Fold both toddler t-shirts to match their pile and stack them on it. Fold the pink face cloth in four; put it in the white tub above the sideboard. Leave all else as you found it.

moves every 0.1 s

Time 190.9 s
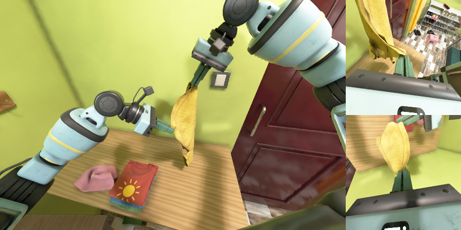C533 R518535352462590523409460509003e598523307 L500569328581557512515500401002e403580282 E488533

R500500503494516506500 L499487491496490504500
R499500504494517507500 L499486490496489504500
R498501505494517506500 L500486489496490504500
R498501505494517506500 L500486489496490504500e497480504
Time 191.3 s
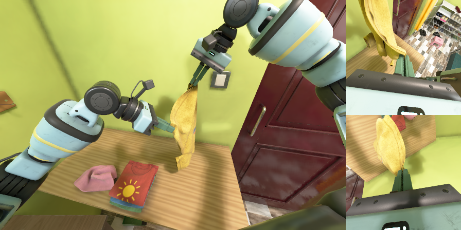C533 R517535354460589524418454534003e598523306 L499564323575563520530495405002e402574284 E488533

R498501505493517507500 L500485490496489504500
R499501505493517507500 L501485490496489504500
R499501505494517506500 L502486490496489504500
R499500505494517506500 L502486490496489504500
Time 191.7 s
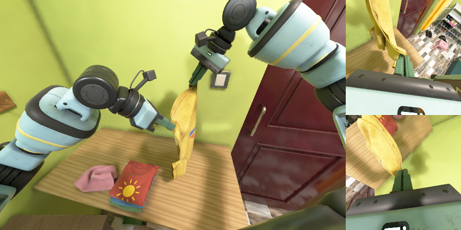C533 R517535356458587526435451558003e598524306 L500558319567569528545492411002e402565286 E488533

R498500505494517507500e502497498 L501486492496490504500
R498501505494517507500 L501486493496490504500
R498501504494516506500 L502487494496490503500
R498501504494516506500 L502488495496490503500
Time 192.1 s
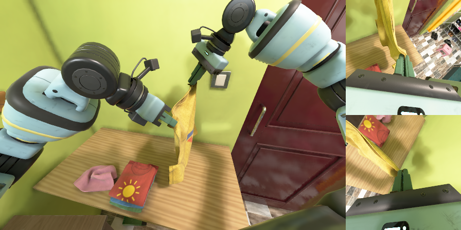C533 R516535358456585528456452576003e599523306 L500552315558574533559490420002e406556288 E488533

R498501504494515506500 L502489497496490503500
R499501504494514507500 L502490498497491502500
R499501505494513507500 L502491498498492501500
R499502504494512507500 L502491498498493501500
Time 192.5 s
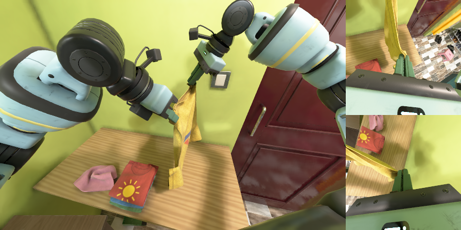C533 R515536360454584530478457588003e599524306 L501547314551577537569488429002e409549290 E488533

R499501504495511506500 L501491499498494501500
R499501504495511506500 L501491499498494500500
R499502504495511506500 L501492498498493500500
R499502503495511506500e502499498 L501493499499493501500
